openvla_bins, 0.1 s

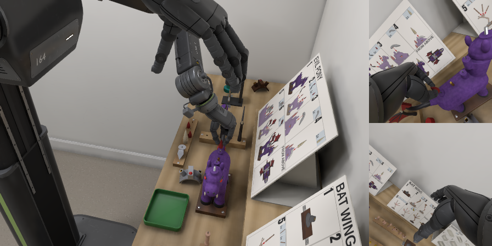R 14 -64 395, -2 79 62, 97 16 -17, 81, tips 13 -10 103, 18 89 104, 3 90 105, -11 90 102, -24 88 86. L 109 54 933, -1 81 59, -97 -14 18, 1, tips 13 -28 104, 13 -47 106, 6 -37 55, -8 -35 48, -18 -34 44. Base. Camera 796, 2 -79 -62

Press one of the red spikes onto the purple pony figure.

128 128 128 128 128 128 255 128 128 128 128 128 128 128 128 128 128 128 128 128 128 128 128 129 129 128 128 128 0 128 128 128 128 128 128 128 128 128 128 128 128 128 128 128 128 128 128
